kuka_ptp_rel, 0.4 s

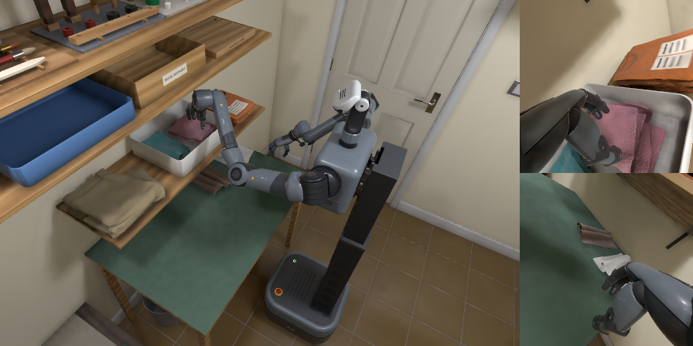R joints -7 86 -40 117 30 -14 36, 439 -344 100, 5 2 -100, 89 45 5, 48, tips 17 14 124, 27 79 125, 6 79 124, -15 79 121. L joints 69 14 -23 69 40 -84 7, 724 4 434, 2 -1 -100, -83 56 -2, 66, tips 17 -7 123, 28 -90 124, 6 -89 124, -16 -89 121. Torso joints 747. Base. Camera -58 998 1365, 29 -64 -71, -88 -47 7

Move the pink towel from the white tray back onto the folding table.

R: PTP_REL {A1 -0.02, A2 0.07, A3 0.03, A4 0.05, A5 0.02, A6 0.01, A7 0.03}
L: PTP_REL {A1 0.85, A2 -1.62, A3 -4.25, A4 -0.74, A5 -7.94, A6 1.60, A7 15.11}
L: GRIP(51.9)
L: SET_thumb({thumb_x 0.0, thumb_y -3.5, thumb_z 0.1})
L: SET_index({index_x 0.5, index_y 4.8, index_z -0.1})
L: SET_middle({middle_x 0.0, middle_y 1.6, middle_z 0.1})
L: SET_ring({ring_x 0.0, ring_y 3.7, ring_z 0.1})
